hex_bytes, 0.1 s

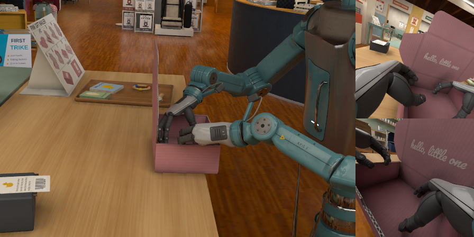R 37 503 1341, 12 91 -40, -91 -6 -42, 83, tips 16 -2 125, 21 96 126, 4 97 125. L 68 435 1203, -33 45 83, 93 1 37, 40, tips 15 -19 125, 21 -75 125, 4 -74 126. Base. Camera 1310, 2 31 95, 100 -6 0

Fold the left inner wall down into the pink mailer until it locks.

7D980F7D57A07898401CE7F97F080280180F7FD8008008008097DB83A82E7407D9811800800800800800800800800800800800800
